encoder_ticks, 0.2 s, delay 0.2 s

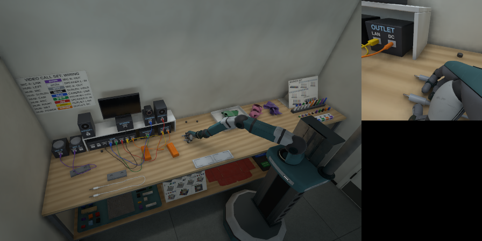R joints 57 84 59 -12 49, 499 -613 2, 57 -4 -82, -7 -100 0, 14, tips 17 26 107, 17 68 108, 6 43 75. Torso joints 744. Base. Camera 1004 485 1282, -29 -70 -66, -94 35 3
2698,3003,2723,1906,2607,14,17,26,107,17,68,108,6,43,75,744,0,0,2048

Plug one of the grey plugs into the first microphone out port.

2698,3014,2712,1907,2607,14,17,26,107,17,68,108,6,43,74,744,0,0,2048
